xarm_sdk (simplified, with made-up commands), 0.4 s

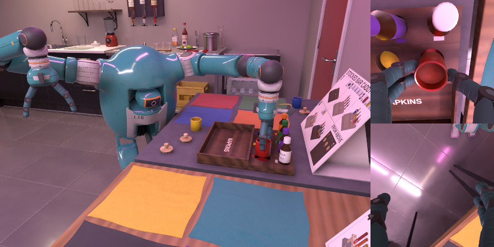R 329 -380 192, 0 0 -100, 0 100 0, 126, tips 0 -75 146, 12 74 147, -12 74 147. L 655 268 82, 0 0 -100, 71 -71 0, 43, tips 0 30 145, 12 -30 146, -12 -30 147. Base. Camera 1298 -259 485, -86 33 -38, 37 93 -2
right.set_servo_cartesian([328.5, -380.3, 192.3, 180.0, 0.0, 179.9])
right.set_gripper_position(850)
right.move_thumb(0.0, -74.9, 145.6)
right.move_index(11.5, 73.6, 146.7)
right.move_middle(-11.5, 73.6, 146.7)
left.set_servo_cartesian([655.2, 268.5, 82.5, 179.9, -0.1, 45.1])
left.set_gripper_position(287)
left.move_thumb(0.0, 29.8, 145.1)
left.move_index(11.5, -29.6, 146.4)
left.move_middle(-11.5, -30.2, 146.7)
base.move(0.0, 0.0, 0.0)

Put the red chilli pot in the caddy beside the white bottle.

right.set_servo_cartesian([328.4, -380.3, 192.4, 180.0, 0.0, 179.9])
left.set_servo_cartesian([655.8, 269.1, 74.3, 179.9, -0.2, 45.1])
left.set_gripper_position(189)
left.move_thumb(0.0, 17.3, 141.7)
left.move_index(11.5, -19.9, 144.4)
left.move_middle(-11.5, -19.3, 144.6)
